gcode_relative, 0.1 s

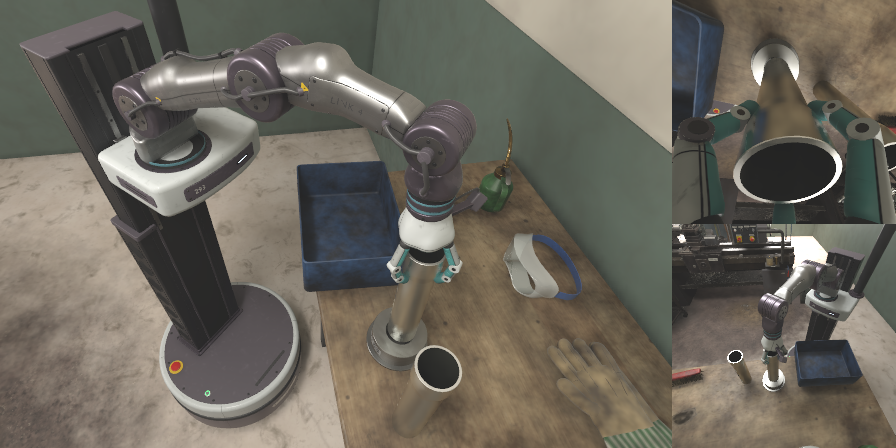R 586 21 248, 11 0 -99, 54 -84 5, 45, tips 0 -30 122, 25 14 122, -24 14 122. Camera 658 -337 724, -35 56 -75, 83 56 3

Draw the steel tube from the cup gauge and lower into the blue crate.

G91 G1 X-6.5 Y4.4 Z19.7 A-0.1 B-0.8 C0.5 S29.7
